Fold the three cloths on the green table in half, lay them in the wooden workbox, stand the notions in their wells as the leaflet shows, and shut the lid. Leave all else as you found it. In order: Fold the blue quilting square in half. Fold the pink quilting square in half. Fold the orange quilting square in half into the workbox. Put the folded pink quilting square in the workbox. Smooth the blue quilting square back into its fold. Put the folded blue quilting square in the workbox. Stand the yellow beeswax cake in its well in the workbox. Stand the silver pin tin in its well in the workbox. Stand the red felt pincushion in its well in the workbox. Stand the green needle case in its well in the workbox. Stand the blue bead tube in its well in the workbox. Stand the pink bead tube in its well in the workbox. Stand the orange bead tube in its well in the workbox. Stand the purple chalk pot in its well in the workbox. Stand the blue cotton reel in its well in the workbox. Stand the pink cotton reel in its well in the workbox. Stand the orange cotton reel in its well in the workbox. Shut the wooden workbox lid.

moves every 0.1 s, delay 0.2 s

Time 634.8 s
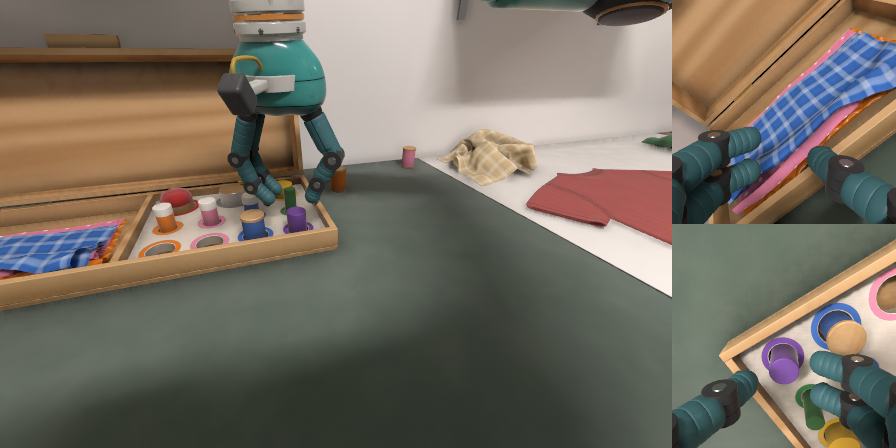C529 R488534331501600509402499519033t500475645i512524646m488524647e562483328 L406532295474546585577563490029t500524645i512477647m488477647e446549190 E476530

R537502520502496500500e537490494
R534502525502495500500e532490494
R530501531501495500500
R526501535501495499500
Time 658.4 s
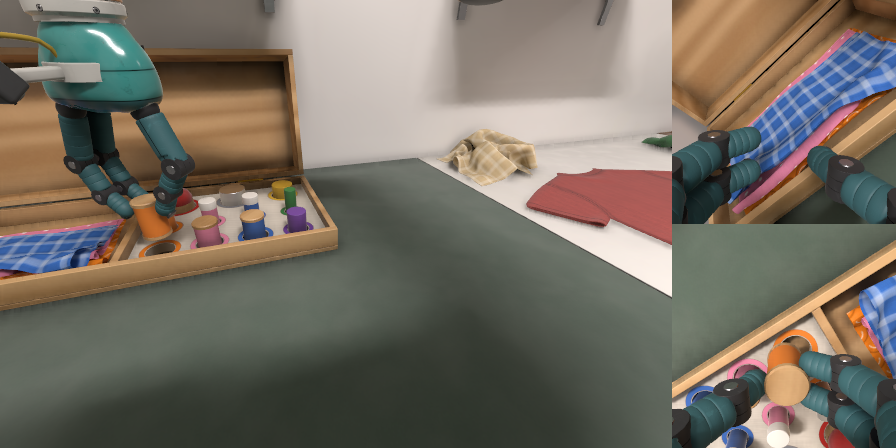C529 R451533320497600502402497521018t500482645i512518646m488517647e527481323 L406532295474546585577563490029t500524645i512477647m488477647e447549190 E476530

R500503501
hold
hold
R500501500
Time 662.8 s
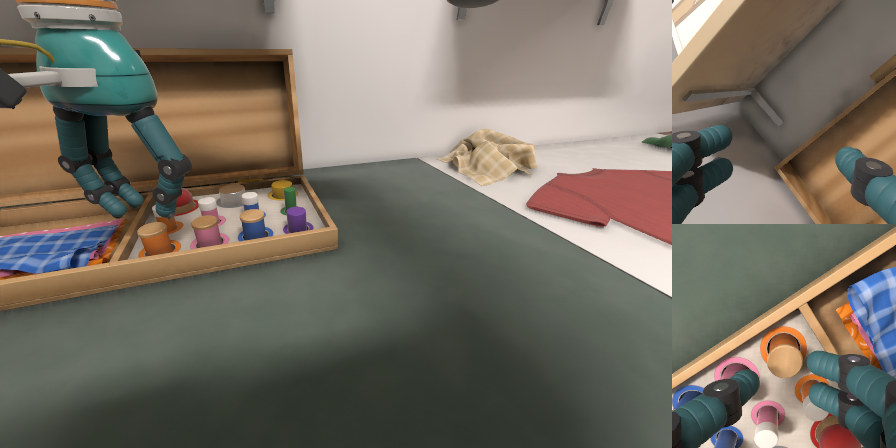C529 R450533321497600502402497522031t500475646i512523647m488524647e526481323 L400490298465474590559569542066t500542646i512459647m488459647e448549191 E476530

R524497501495505505500t500479500i500522500m500521500e533504510
R525497501495506505500
R526496501494506506500
R529497502494506506500
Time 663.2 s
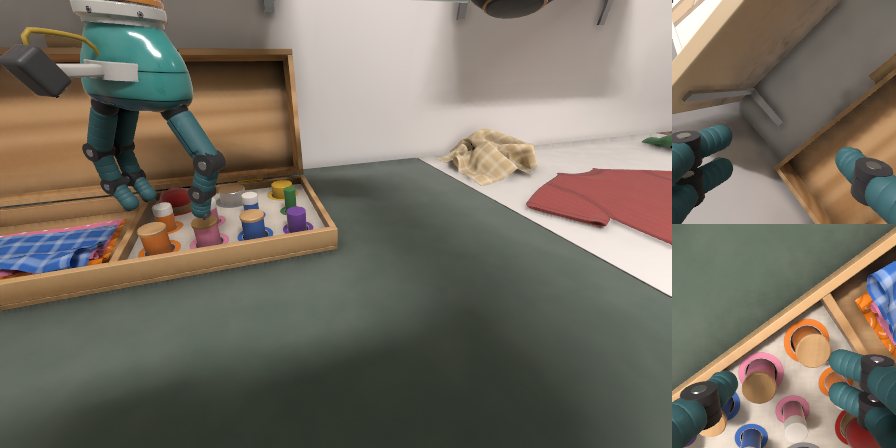C529 R457532321491600498404492528065t500458646i512540647m488540647e535482325 L400490298465474590559569542066t500542646i512459647m488459647e448549191 E476530

R531497502493507507500
R531496503493507507500
R529495505493507508500
R525495508492508508500
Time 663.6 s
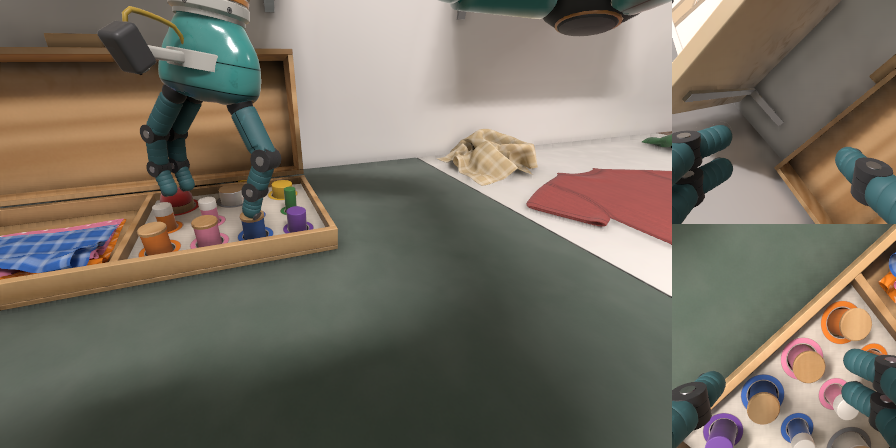C529 R470531322481598491409486538075t500453646i512546647m488545647e552485327 L400490298465474590559569542066t500542646i512459647m488459647e448549191 E476530

R523496511492509508500
R522495513491509509500
R523495513491509510500
R524495513491509510500
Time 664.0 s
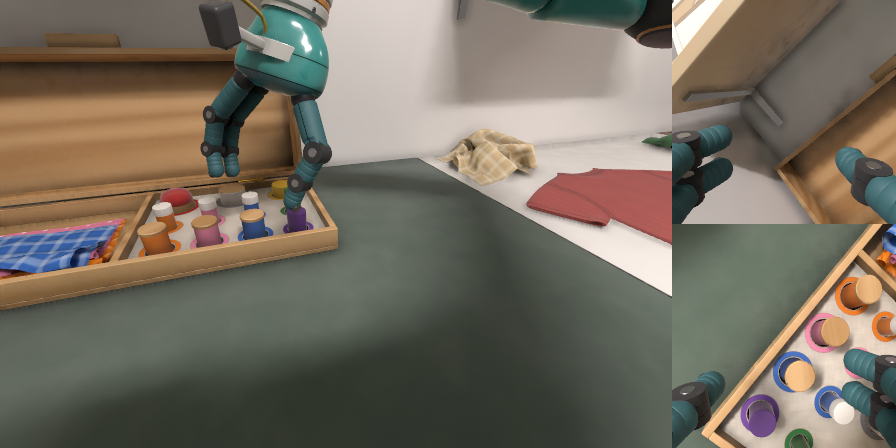C529 R480528326467593483416480551075t500453646i512546647m488545647e570488326 L400490298465474590559569542066t500542646i512459647m488459647e448549191 E476530

R524495513491510510500
R525495513490510510500
R525495513490510510500
R524495514491510510500e531499484
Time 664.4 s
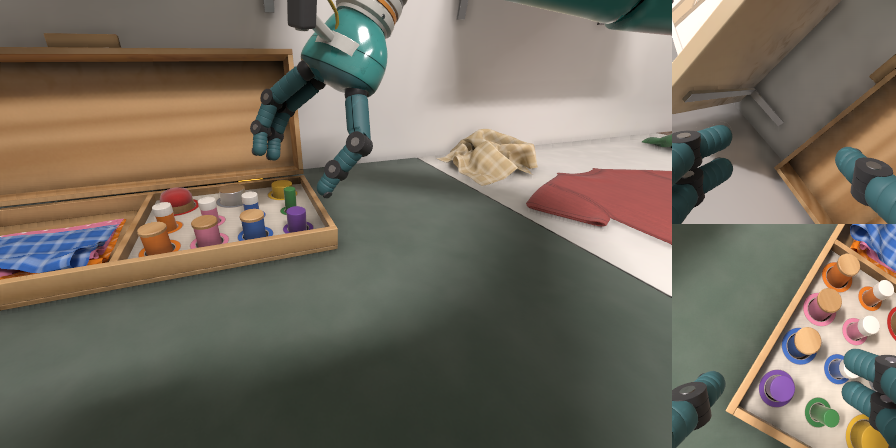C529 R490526331451584477428476565075t500453646i512546647m488545647e586489321 L400490298465474590559569542066t500542646i512459647m488459647e448549191 E476530

R519495515491510510500e525500486
R514495517490510511500
R509495519490510511500
R506495521491510510500
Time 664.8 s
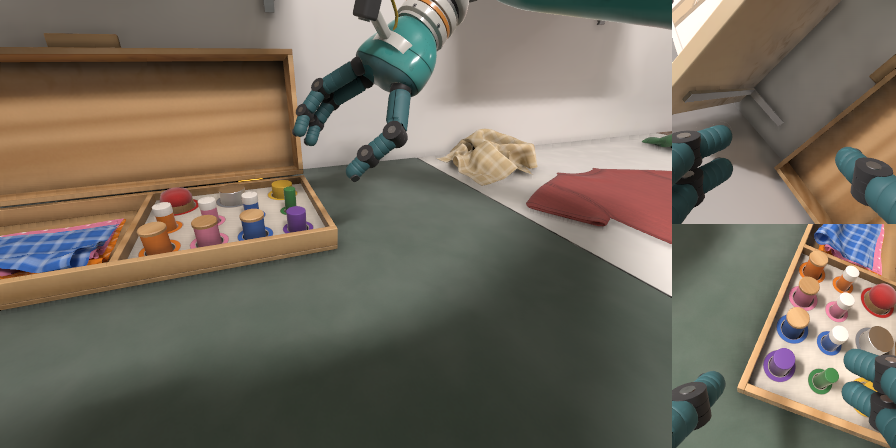C529 R499523338436572475442476578076t500453646i512546647m488545647e599490314 L400490298465474590559569542066t500542646i512459647m488459647e448549191 E476530

R504495521491511510500
R504496521490511511500
R504496521491510511500
R503496520491510510500
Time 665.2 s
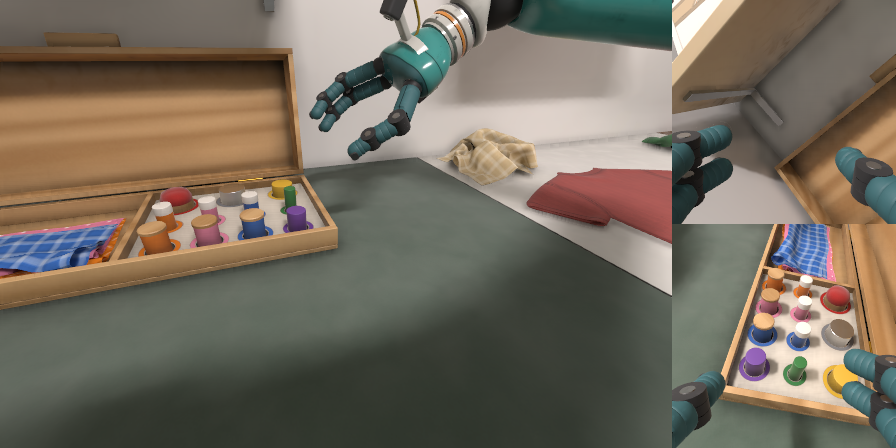C529 R502520347422557477459480589076t500453646i512546647m488545647e602493311 L400490298465474590559569542066t500542646i512459647m488459647e448549191 E476530

R503495520491510510500
R503495519491510510500
R502496519491509510500
R500496520492509509500
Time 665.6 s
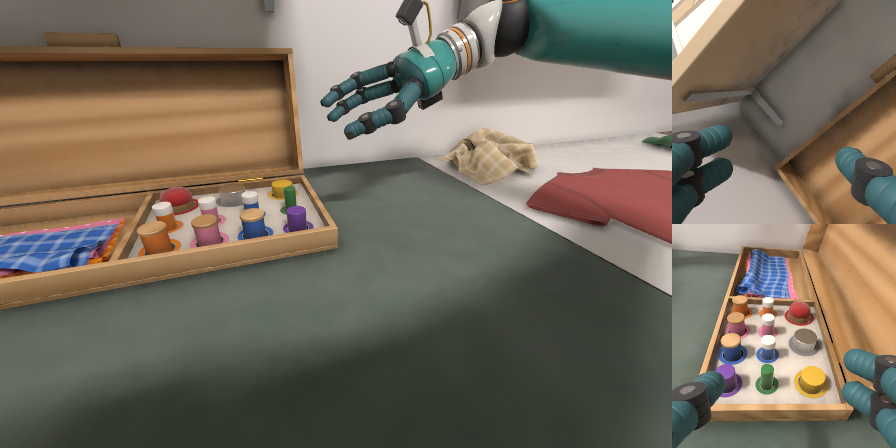C529 R503518356411541482475488596076t500453646i512546647m488545647e602498308 L400490298465474590559569542066t500542646i512459647m488459647e448549191 E476530

R494497521492509508500
R489497522493509508500
R487497523493508508500
R486497523493508508500
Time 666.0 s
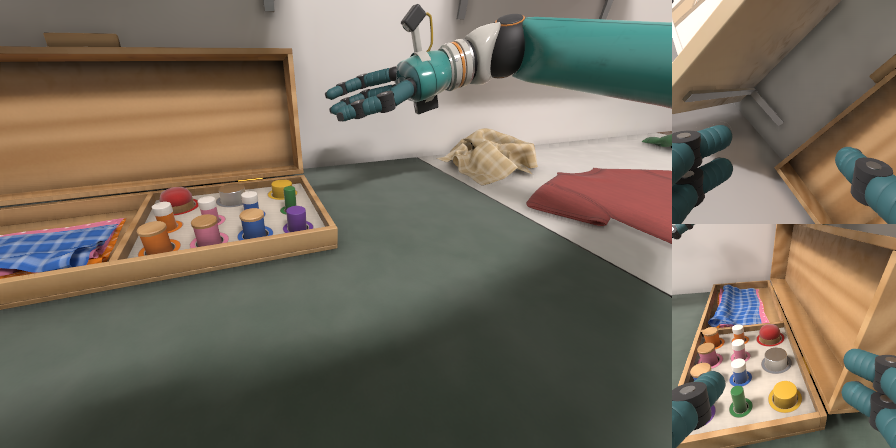C529 R502516365404528490489498599076t500453646i512546647m488545647e599503308 L400490298465474590559569542066t500542646i512459647m488459647e448549191 E476530

R487498521494507507500e484505506
R488498519495507506500
R489498518495506506500
R489498517495506506500
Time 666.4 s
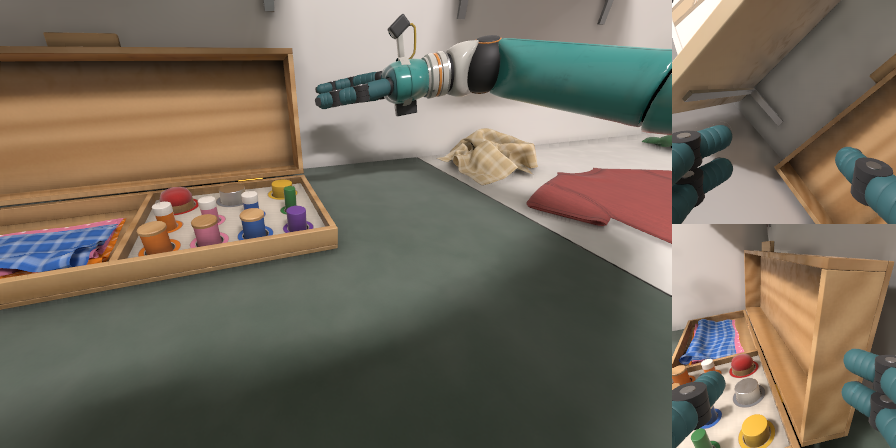C529 R496514374401516499500507600076t500453646i512546647m488545647e591507310 L400490298465474590559569542066t500542646i512459647m488459647e448549191 E476530

R490498516495506505500
R492498514496505505500
R495499508498503503500
hold
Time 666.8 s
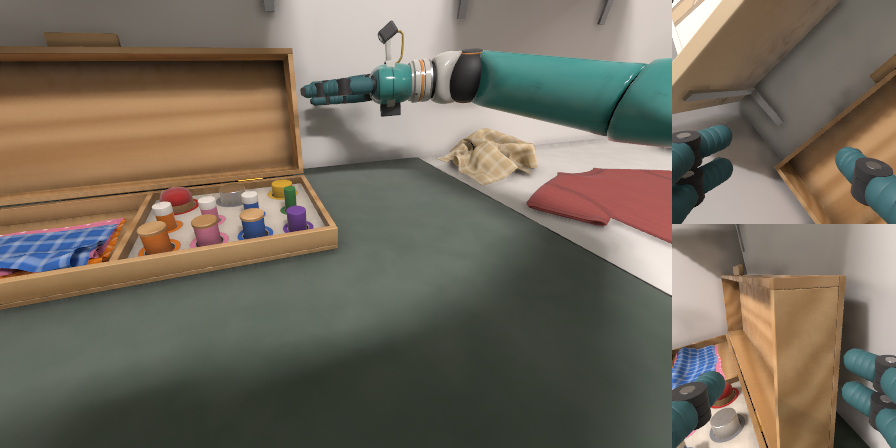C529 R492513382401508506507515599076t500453646i512546647m488545647e585509312 L400490298465474590559569542066t500542646i512459647m488459647e448549191 E476530

hold
hold
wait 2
R497501502499500500500
R494502504
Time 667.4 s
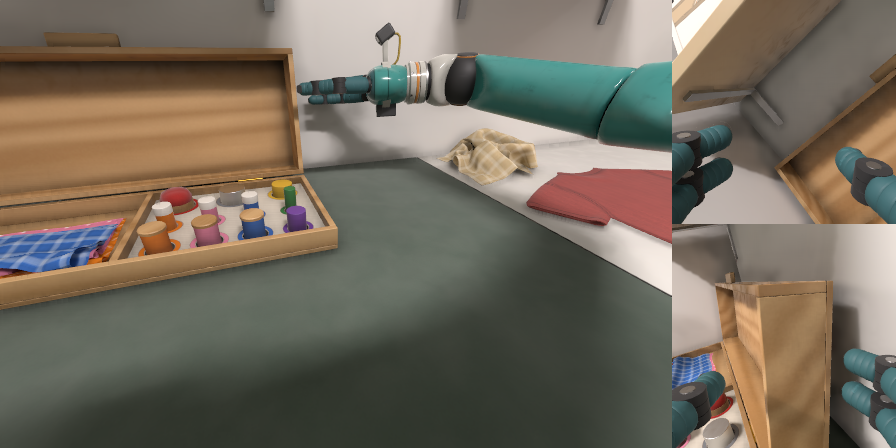C529 R491513383401507508509516598076t500453646i512546647m488545647e583510312 L400490298465474590559569542066t500542646i512459647m488459647e448549191 E476530

R491503504
R490503503
R489503503
R488503502
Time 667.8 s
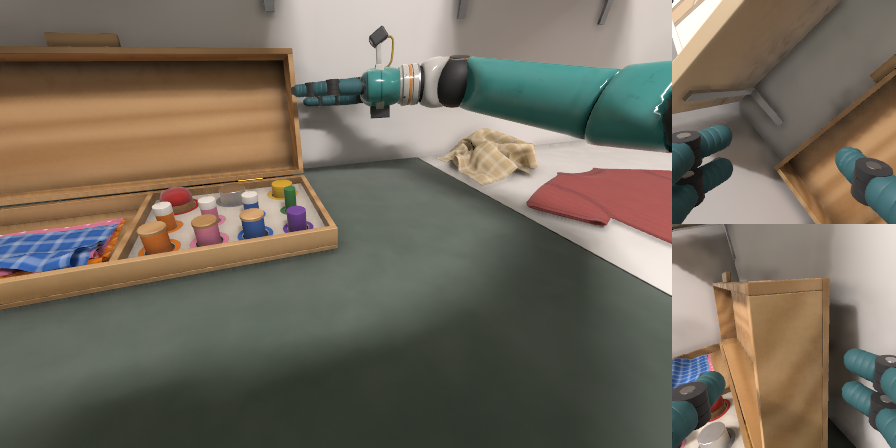C529 R488514384401507507509517598076t500453646i512546647m488545647e580510313 L400490298465474590559569542066t500542646i512459647m488459647e448549191 E476530

R488503501
R489502500
R489501498
R489501497
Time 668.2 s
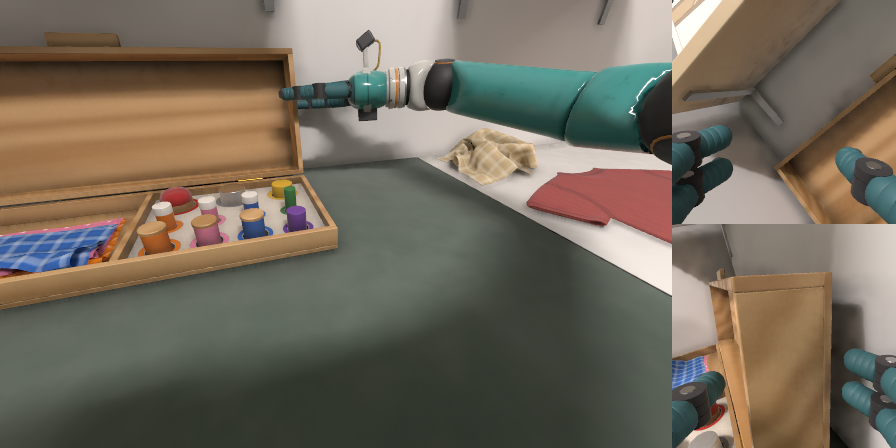C529 R483515385401507508509517598076t500453646i512546647m488545647e576510314 L400490298465474590559569542066t500542646i512459647m488459647e448549191 E476530

R490501497
R491500497
R493500497
R495500498
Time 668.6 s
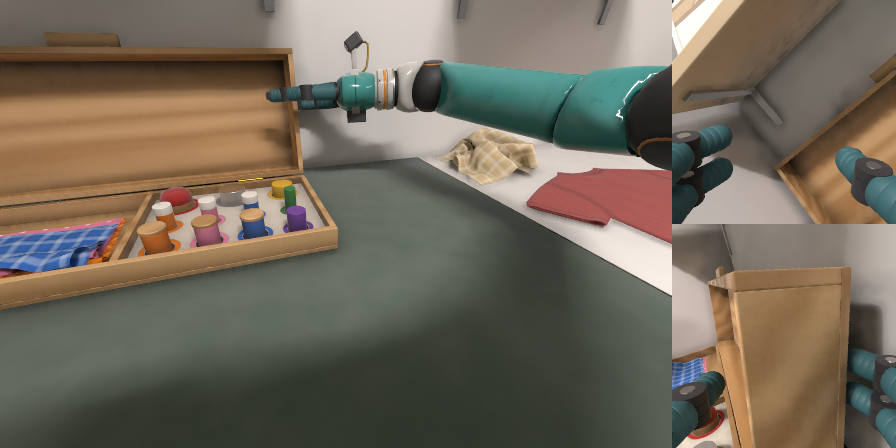C529 R479516384401507508509517598076t500453646i512546647m488545647e573511315 L400490298465474590559569542066t500542646i512459647m488459647e448549191 E476530

hold
R499500500
hold
hold
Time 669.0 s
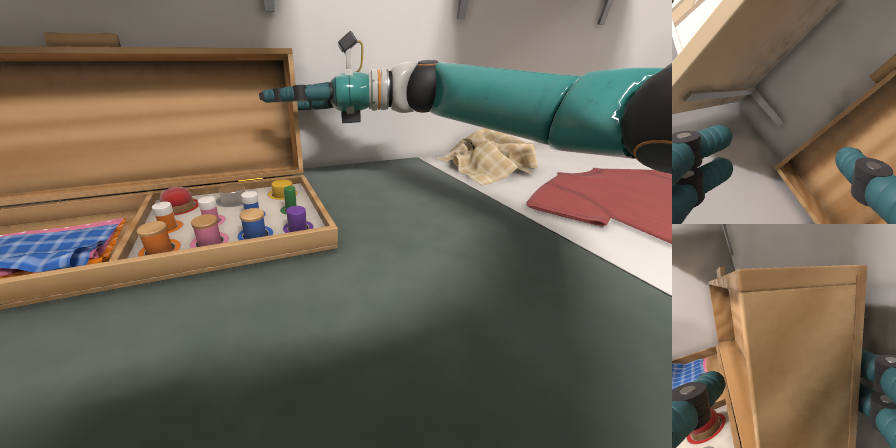C529 R477516383401507508509517598076t500453646i512546647m488545647e573511314 L400490298465474590559569542066t500542646i512459647m488459647e448549191 E476530

R501499499501499500500t500504500i500496500m500496500
R503498498503497501500t500505500i500495500
R503497497504496502500i500495500m500496500
R503496496504496502500t500504500
R503494495505495502500t500510499i500490499m500491499
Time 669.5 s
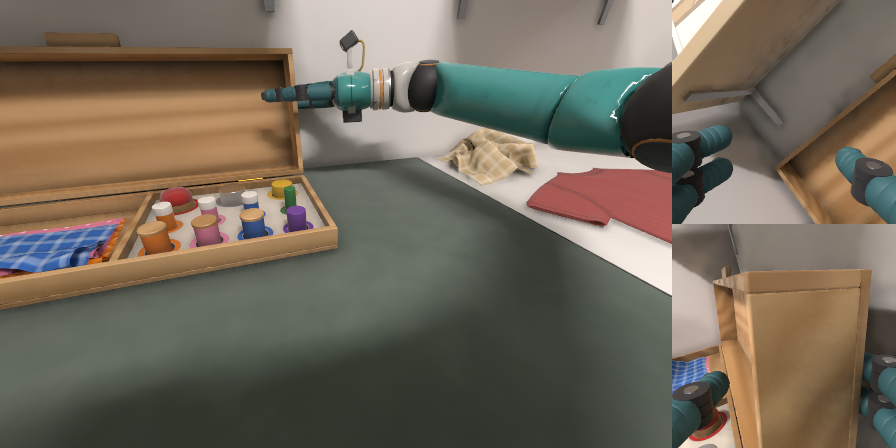C529 R478515383400506505506514599070t500457646i512544647m488544647e572511315 L400490298465474590559569542066t500542646i512459647m488459647e448549191 E476530

R504494494505495503500t500516497i500485498m500486498
R504494493506494503500t500512498i500487499m500488499
R504495492506494503500t500492501i500500501m500501500
R504495492507494502500i500504501
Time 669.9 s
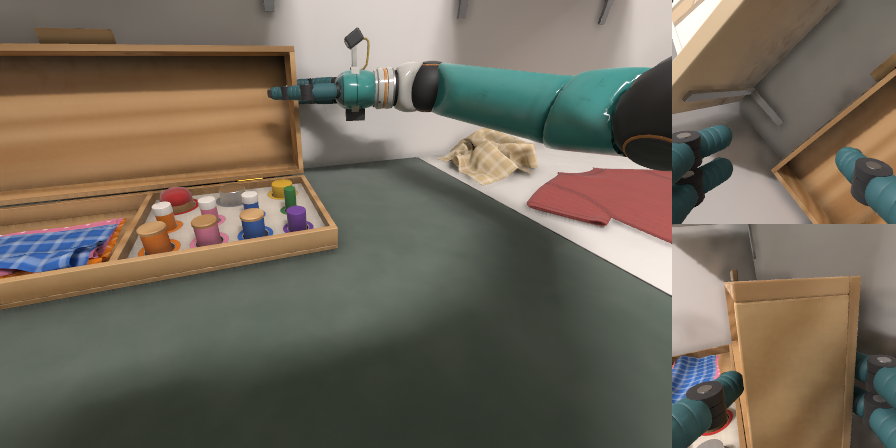C529 R479514381400502499499508600052t500469644i512538646m488538646e571511315 L400490298465474590559569542066t500542646i512459647m488459647e448549191 E476530

R505495491507493502500i500505500m500504500
R505494491508492502500
R505494491508492503500i500498500
R506494490509492503500i500496500m500497500
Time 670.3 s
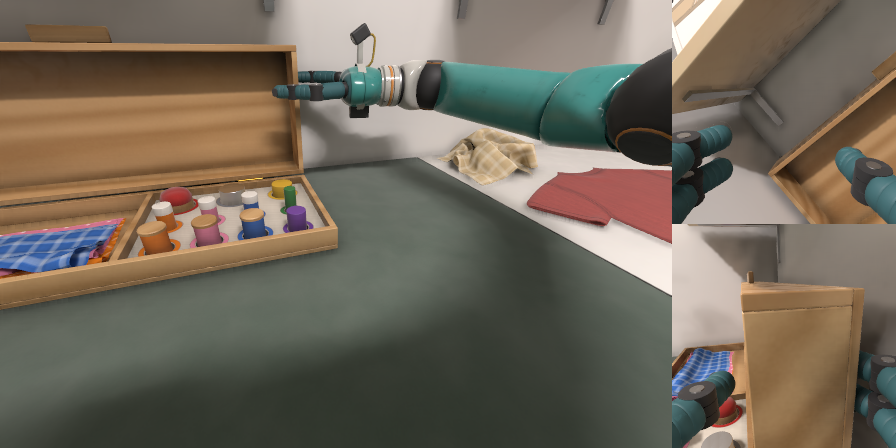C529 R481512378401500490490498599068t500459646i512544647m488544647e570510316 L400490298465474590559569542066t500542646i512459647m488459647e448549191 E476530

R506495489509492502500i500495500m500496500
R506496489509493502500i500494500m500495500
R505496489510494502500i500494500m500495500
R505496488510494502500i500494500m500494500e505496501
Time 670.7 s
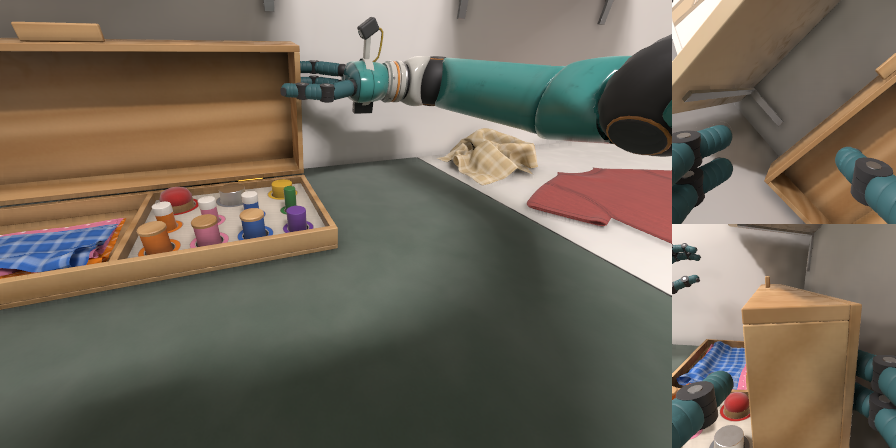C529 R483510374402499479479484597069t500459646i512544647m488544647e568508317 L400490298465474590559569542066t500542646i512459647m488459647e448549191 E476530

R505496488510494501500i500494499
R505497488510494501500i500494499
R505498487510495502500m500496500
R505498487511495502500
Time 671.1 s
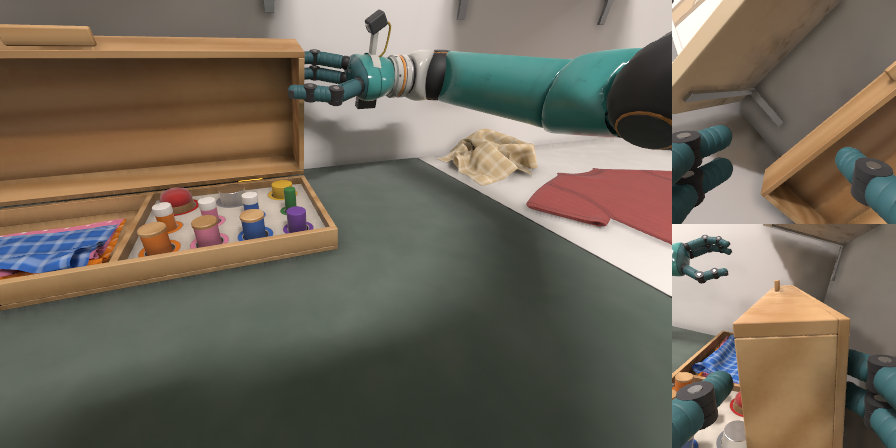C529 R485508369404500471472470591065t500459646i512540647m488540647e570507317 L400490298465474590559569542066t500542646i512459647m488459647e448549191 E476530

R506500487511495501500i500497500
R505502487511495501500m500498500
R505503488511496501500m500499500
R505504488511497502500i500499501
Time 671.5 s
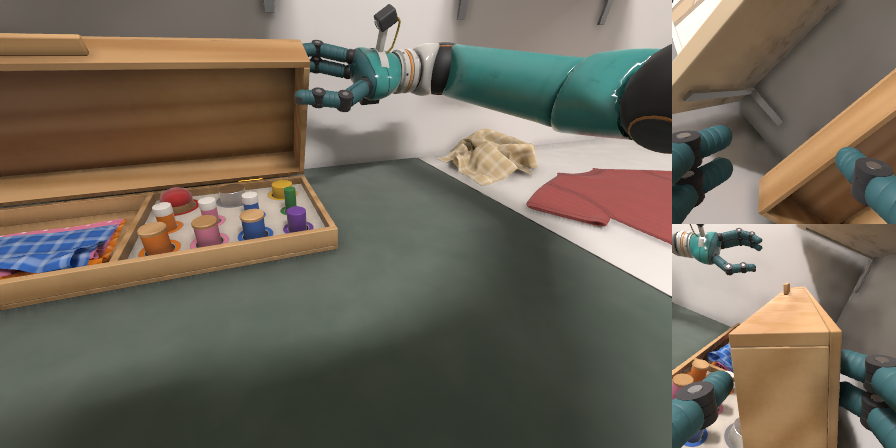C529 R488508363407504464466455583063t500458646i512539646m488539647e572508317 L400490298465474590559569542066t500542646i512459647m488459647e448549191 E476530

R504505488511498503500
R503506488510498503500m500500499
R503506488510499502500i500499500m500501500
R503506488510499502500i500500499m500501500
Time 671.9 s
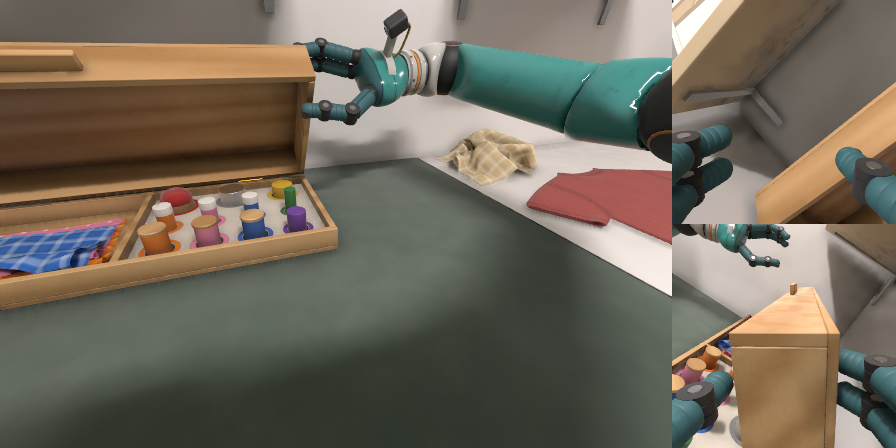C529 R489510358408507462465441573063t500458646i512539647m488539647e576510314 L400490298465474590559569542066t500542646i512459647m488459647e448549191 E476530

R503507488510499502500m500501500
R503507489510499503500i500501500m500501500
R503507490510499503500
R503508490510499502500
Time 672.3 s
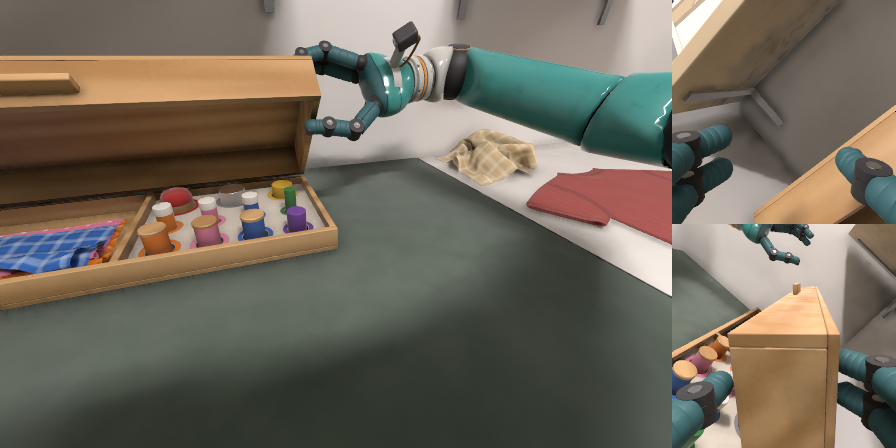C529 R491513353408510462466430563064t500458646i512539646m488539647e580513311 L400490298465474590559569542066t500542646i512459647m488459647e448549191 E476530

R503508490510499502500
R503508491509499502500
R502508492508499502500
R502508492508499502500
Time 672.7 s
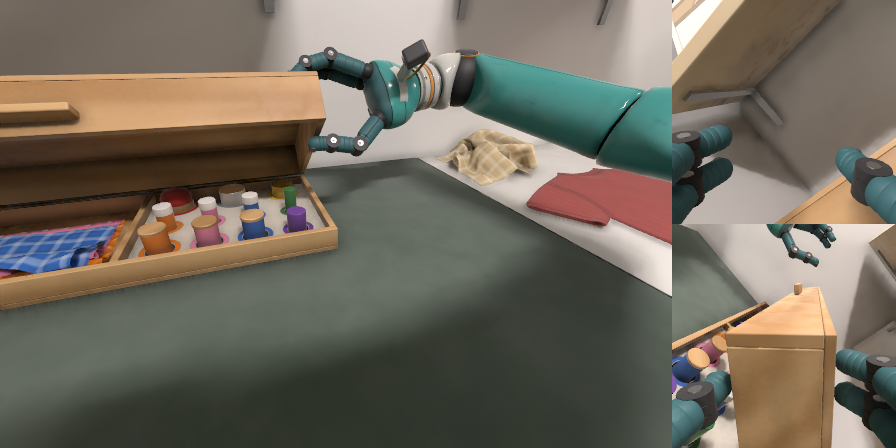C529 R492516349408513462468420551065t500458646i512540647m488540647e583516307 L400490298465474590559569542066t500542646i512459647m488459647e448549191 E476530

R502507492508499502500e507503495
R502508493508499501500
R502507494508500501500
R502507495507500502500
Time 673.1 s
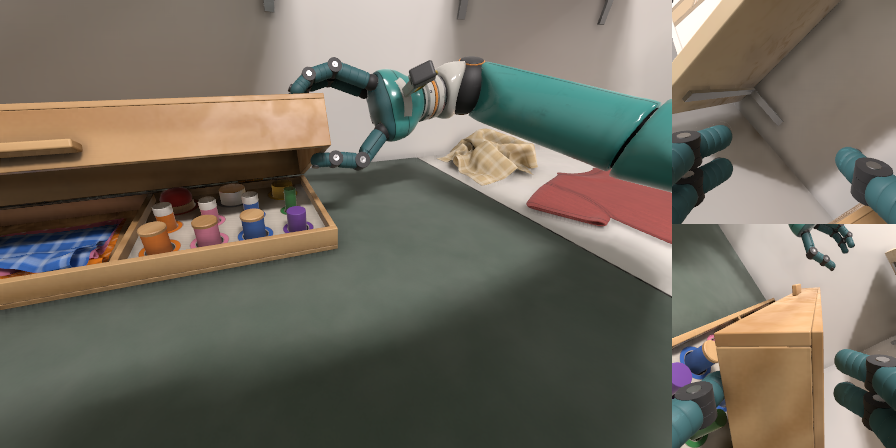C529 R493519345408515463470414541065t500458646i512540647m488540647e585518304 L400490298465474590559569542066t500542646i512459647m488459647e448549191 E476530

R501507495506499502500t500502499
R501507495506499501500
R501506496506500501500
R501505497505500501500
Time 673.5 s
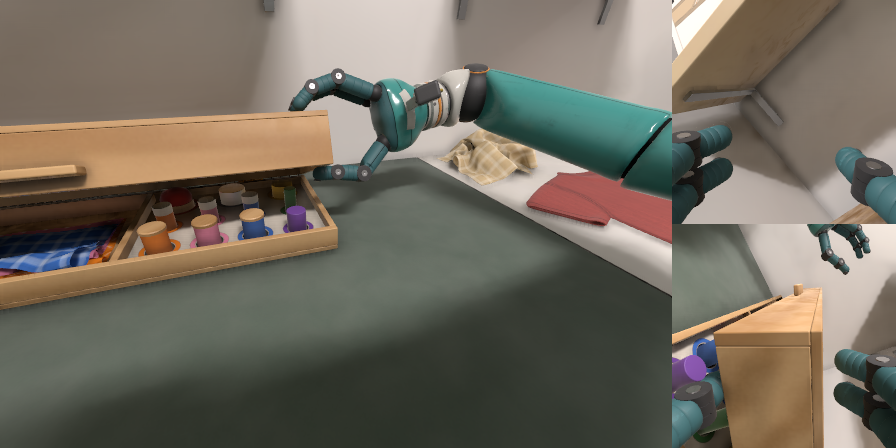C529 R494523343408517464471410531066t500458645i512540647m488540647e587520302 L400490298465474590559569542066t500542646i512459647m488459647e448549191 E476530

R501505497505500501500
R501505497504500501500t500502500
R501504498504500501500
R501502499
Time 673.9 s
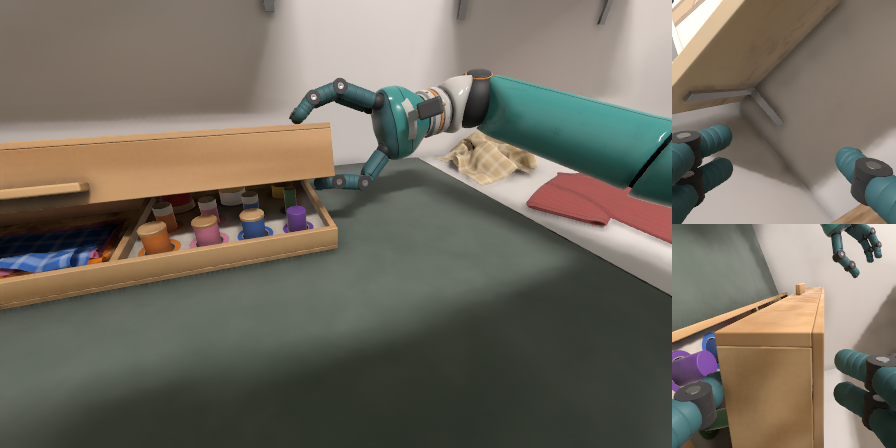C529 R494525342408518465473407524065t500458645i512540647m488540647e588522300 L400490298465474590559569542066t500542646i512459647m488459647e448549191 E476530

hold
Rt500502501
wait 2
R500501499501499499500
R500502499502499499500t500503500
